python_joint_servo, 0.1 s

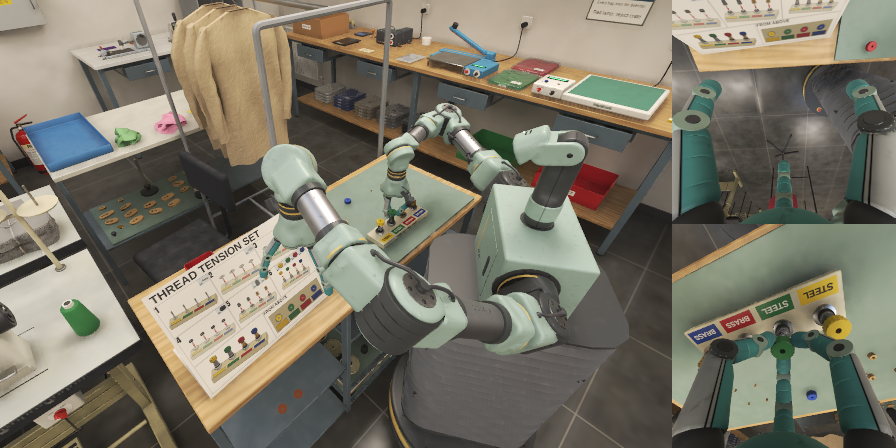R joints 112 63 -104 132 -113 107 -153, 358 -285 897, 0 0 -100, 99 12 0, 21, tips 0 -19 146, 16 9 146, -17 9 146. L joints 129 32 -103 78 -108 133 -98, 503 214 1125, 0 0 -100, -9 -100 0, 142, tips 0 82 147, 71 -41 147, -71 -41 147. Torso joints 251. Base. Camera 306 666 1664, 20 -73 -66, -97 -24 -3
right.servo_j([1.949, 1.104, -1.810, 2.308, -1.978, 1.859, -2.672])
right.gripper.move(0.021)
right.move_thumb(0.000, -0.019, 0.146)
right.move_index(0.016, 0.009, 0.146)
right.move_middle(-0.017, 0.009, 0.146)
left.servo_j([2.254, 0.564, -1.798, 1.362, -1.893, 2.318, -1.714])
left.gripper.move(0.142)
left.move_thumb(0.000, 0.082, 0.147)
left.move_index(0.071, -0.041, 0.147)
left.move_middle(-0.071, -0.041, 0.147)
torso.move(0.251)
base.move(0.000, 0.000, 0.000)

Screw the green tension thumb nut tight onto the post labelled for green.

right.servo_j([1.944, 1.104, -1.811, 2.308, -1.981, 1.855, -2.670])
right.gripper.move(0.006)
right.move_thumb(0.000, -0.007, 0.140)
right.move_index(0.003, 0.000, 0.139)
right.move_middle(-0.003, -0.001, 0.138)
